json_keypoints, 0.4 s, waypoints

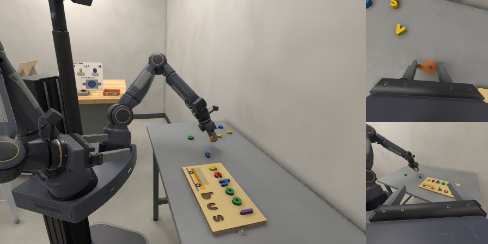R 295 -225 293, 51 84 -17, 86 -52 4, 110. L 515 414 66, 40 30 -87, 61 -79 0, 50. Base. Camera 581 -654 558, -21 91 -36, 97 24 5
{"right": {"points": [233.3, -325.3, 314.4, 239.4, -190.9, 291.1, 350.7, -258.1, 295.9]}, "left": {"points": [467.3, 378.1, 170.3, 536.3, 386.7, 66.5, 494.0, 442.0, 66.3]}, "base": [0.0, 0.0, 0.000]}

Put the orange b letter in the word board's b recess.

{"right": {"points": [233.5, -325.3, 314.3, 239.6, -191.0, 291.0, 350.8, -258.2, 295.8]}, "left": {"points": [458.2, 265.2, 184.0, 523.0, 248.1, 80.0, 510.4, 306.8, 79.8]}, "base": [0.1, -0.1, 0.000]}
